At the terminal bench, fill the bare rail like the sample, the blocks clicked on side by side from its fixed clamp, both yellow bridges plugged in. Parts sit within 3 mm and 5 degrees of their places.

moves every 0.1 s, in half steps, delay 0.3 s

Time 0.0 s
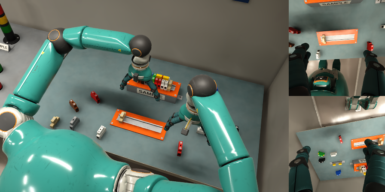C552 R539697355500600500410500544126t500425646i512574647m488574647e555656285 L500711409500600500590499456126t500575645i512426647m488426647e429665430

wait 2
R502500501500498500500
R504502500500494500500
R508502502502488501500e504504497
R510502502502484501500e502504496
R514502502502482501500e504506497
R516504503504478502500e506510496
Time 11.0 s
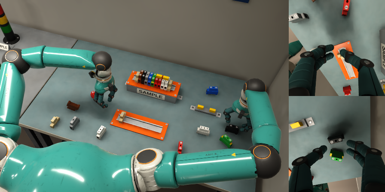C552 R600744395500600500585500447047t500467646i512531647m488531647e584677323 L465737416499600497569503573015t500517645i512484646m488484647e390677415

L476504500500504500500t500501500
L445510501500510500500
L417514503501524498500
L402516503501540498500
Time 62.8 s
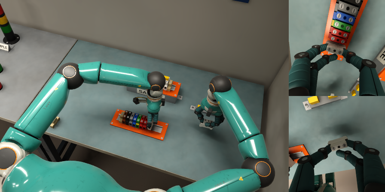C552 R569738393500600500587500450019t500481644i512528647m488505641e587695322 L514748402499600495509505599019t500519644i512472647m488495641e440680401

L500520500
L500520500
L498526499
L498532499t500480491i500526492
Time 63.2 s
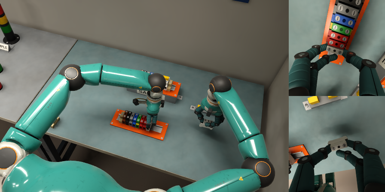C552 R569738393500600500587500450019t500481644i512528647m488505641e587695322 L513752402497600495509505599019t500519644i512472647m488495641e441682401

L498536499
L498536499
L499532497
L499516497
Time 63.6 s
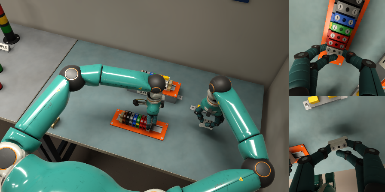C552 R568738393500600500587500450019t500481644i512528647m488505641e587695322 L513753402497600496509505599018t500518643i512470647m488495641e441683402

R501500503 L499500497
L499490497
L499484497
hold
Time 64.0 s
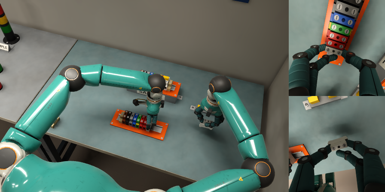C552 R569739393500600500587500450019t500481644i512528647m488505641e587696322 L513753403496600495509505599018t500517643i512470647m488495641e441683402

hold
hold
L500490496t500490496i500513497
L499492493t500501500i500501500
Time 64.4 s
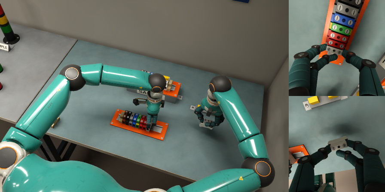C552 R569738393500600500587500450019t500481644i512528647m488505641e587695322 L513752402496600495509505599018t500518644i512471648m488495641e441682401

L498490490t500501500i500498500m500498500
R494500499500498500500 L497486492t500501500i500497500m500497501
R471500502500490500500 L492472494t500501499i500495500m500495501
R445500505500476500500 L478460496t500506499i500492499m500485502
R424498506501450498500 L440468501t500509500i500495499m500481504
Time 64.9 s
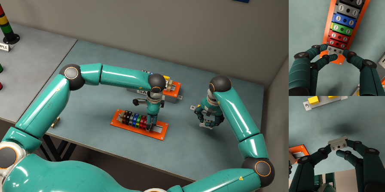C552 R568738393500600500587500450019t500481644i512528647m488505641e587695323 L513751401497600495509505599024t500523645i512470648m488494641e440681401

R415498507501426498500 L403484503t500503501i500505499m500487504e407466529
R413498508501416498500 L385496506i500510500m500493503e387470529
R414498509501412498500 L383502505500500500500m500497501
R415500507501412498500t500517494i500470489 L381504504500502500500i500505500
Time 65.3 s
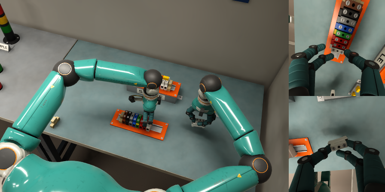C552 R558738394500600500595500469019t500481644i512528647m488505641e585696327 L506744401497600495509505599037t500528645i512464647m488483643e434676403

R415498507501414498500 L382502502501502498500
R415502507501414498500e469500547 L382502502
R415506507501418498500e469486543 L382502502502502501500
R426516507501440498500e467492542 L383502505502502501500
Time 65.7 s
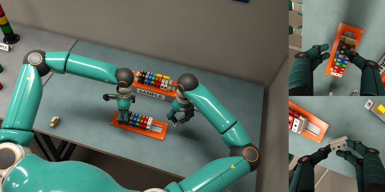C552 R539738396502600502594498533019t500480645i512528647m488505641e581698336 L481744403497600496510504599036t500527645i512473647m488475646e408671409

R440528505500464500500e473506534 L383504505
R466536502500482500500 L384504503500502500500
R488534501 L384502503501502498500
R500522500 L384500503e386512436
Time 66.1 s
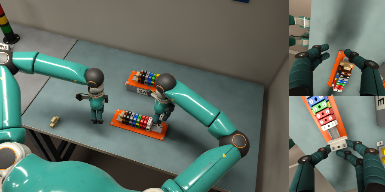C552 R521740398502600503561496579019t500480645i512528647m488505641e574697346 L455744404499600498511502599036t500527645i512473647m488475646e382671407

L388502503502500501500
L402504503
L415506502500500500500
L437506503
